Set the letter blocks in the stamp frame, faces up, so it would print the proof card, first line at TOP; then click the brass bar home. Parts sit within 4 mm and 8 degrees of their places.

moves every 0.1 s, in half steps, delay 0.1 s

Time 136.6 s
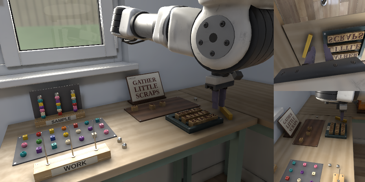C516 R580576434500600500408500460028e498494409

R539510527500566500500
R530508520500554500500
R521506512500538498500
hold
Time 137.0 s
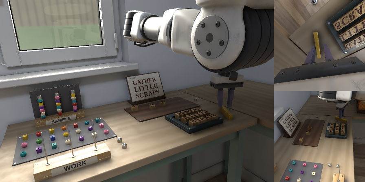C516 R588578439500600500400500502028e504497412

R502500502500504500500
hold
hold
R500510500
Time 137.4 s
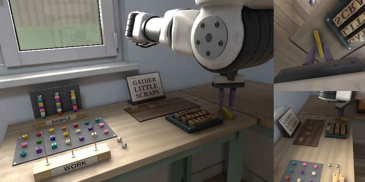C516 R589578439500600500400500507028e505497413

R500518502
R500522502
R500518500
R500512498
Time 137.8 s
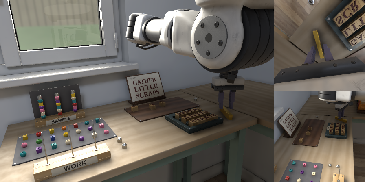C516 R588581440500600500400500507028e505499413

hold
hold
R502500500500500500479
hold
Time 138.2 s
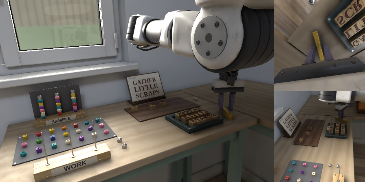C516 R589582440500600500400500507028e505499413

R500500500
hold
hold
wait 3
R500476500
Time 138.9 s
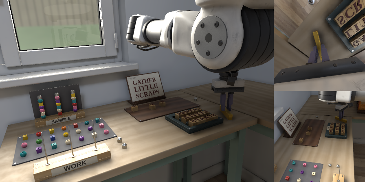C516 R589582440500600500400500507013e505499413

R496452500
R481444494500498500500
R457454485500494500500
R429470474500482500500
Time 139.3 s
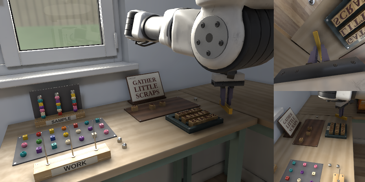C516 R586574439500600500400500506013e500493410

R405486465500472500500
R396496460500466500500
R394498459500464500500
R394498459500464500500
